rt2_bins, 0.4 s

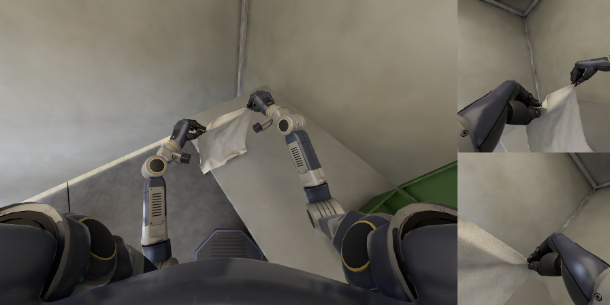R 646 -95 292, 58 29 -76, 68 34 65, 0, tips 12 42 125, 22 48 125, 4 51 127, -12 47 122, -28 48 110. L 516 110 283, 57 -55 -62, -76 -6 -64, 0, tips 16 -42 125, 25 -50 126, 4 -49 126, -12 -47 122, -28 -49 109. Base. Head 0 57. Camera 103 0 751, 54 0 -84, 0 -100 0

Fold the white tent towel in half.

0 116 120 163 128 128 128 255 128 128 128 128 128 128 128 128 128 128 128 128 128 128 128 116 120 163 128 128 128 255 128 128 128 128 128 128 128 128 128 128 128 128 128 128 128 128 128 128 128 128
